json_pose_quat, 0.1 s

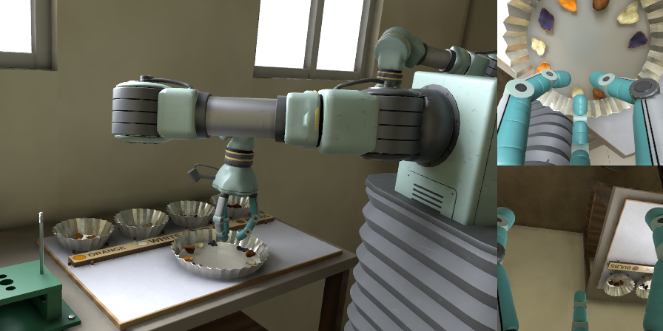R 448 -64 259, 0 0 -100, 0 100 0, 142, tips 0 -82 147, 71 41 147, -71 41 147. L 353 339 79, -3 5 -100, 99 16 -3, 25, tips 0 20 146, 18 -10 146, -18 -10 147. Base. Camera -560 646 468, 91 -33 -24, -32 -94 9
{"right": {"position": [0.448, -0.064, 0.259], "rotation": [0.002, -0.001, -1.000, -0.001], "gripper": 0.142, "thumb": [0.000, -0.082, 0.147], "index": [0.071, 0.041, 0.147], "middle": [-0.071, 0.041, 0.147]}, "left": {"position": [0.353, 0.339, 0.079], "rotation": [0.028, -0.648, -0.761, -0.006], "gripper": 0.025, "thumb": [0.000, 0.020, 0.146], "index": [0.018, -0.010, 0.146], "middle": [-0.018, -0.010, 0.147]}, "base": [0.000, 0.000, 0.000]}

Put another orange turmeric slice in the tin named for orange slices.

{"left": {"position": [0.307, 0.352, 0.079], "rotation": [0.024, -0.688, -0.725, 0.007], "index": [0.017, -0.010, 0.146]}, "base": [0.000, 0.000, -0.001]}
